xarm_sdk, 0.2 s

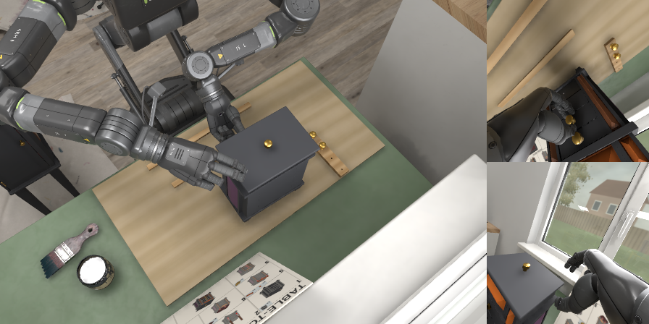R 619 -189 1088, 35 50 -79, 79 29 53, 60, tips 15 9 125, 24 84 125, 7 84 126, -10 40 66, -22 39 59. L 531 -69 936, 100 -5 1, -1 -1 100, 17, tips 14 -30 124, 24 -62 126, 6 -63 125, -10 -43 56, -22 -40 53. Base. Camera 926 -383 1887, -34 26 -90, 59 80 1
right.set_servo_cartesian([619.4, -188.8, 1087.8, 146.2, -17.1, 121.4])
right.set_gripper_position(532)
right.move_thumb(14.5, 9.0, 124.7)
right.move_index(23.7, 84.4, 125.5)
right.move_middle(6.8, 83.9, 125.6)
right.move_ring(-9.7, 40.4, 66.0)
right.move_little(-21.7, 39.3, 59.3)
left.set_servo_cartesian([531.3, -69.1, 935.7, 89.3, -0.5, 87.0])
left.set_gripper_position(152)
left.move_thumb(13.8, -30.4, 124.4)
left.move_index(24.2, -62.2, 126.0)
left.move_middle(5.9, -63.0, 124.6)
left.move_ring(-10.5, -42.8, 56.0)
left.move_little(-22.0, -39.9, 52.6)
base.move(0.0, 0.0, 0.0)

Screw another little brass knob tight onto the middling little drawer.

right.set_servo_cartesian([619.4, -189.2, 1087.6, 146.2, -17.1, 121.3])
right.set_gripper_position(534)
right.move_thumb(14.5, 9.1, 124.8)
right.move_index(23.6, 84.5, 125.5)
right.move_middle(6.8, 84.0, 125.6)
right.move_ring(-9.7, 40.4, 66.1)
right.move_little(-21.5, 39.2, 58.8)
left.set_servo_cartesian([531.3, -69.9, 935.3, 88.3, 26.5, 86.7])
left.set_gripper_position(177)
left.move_thumb(14.7, -29.0, 124.5)
left.move_index(24.5, -63.6, 126.1)
left.move_middle(5.9, -63.3, 124.7)
left.move_ring(-10.6, -42.9, 55.6)
left.move_little(-21.3, -40.1, 52.7)
